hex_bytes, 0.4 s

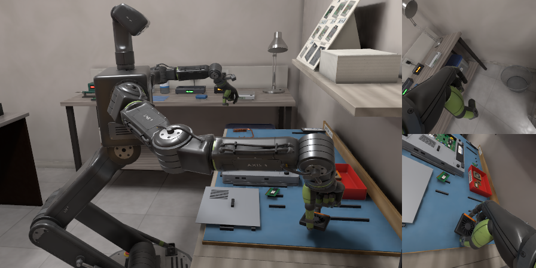R 250 426 666, 0 100 0, 54 0 84, 34, tips 15 14 124, 14 81 125, 6 44 64, -10 42 57, -22 41 52. L 148 401 1731, 0 100 0, -69 0 -73, 27, tips 16 -17 107, 17 -76 108, 6 -43 74, -10 -40 66, -21 -39 59. Base. Camera 485, -1 31 95, 100 3 0

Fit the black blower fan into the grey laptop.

8047FB74C800800800CF08008008008008008008008008008008008008008008007FA800800800800800B6D800800800800800800800800800800800800800800800800800800
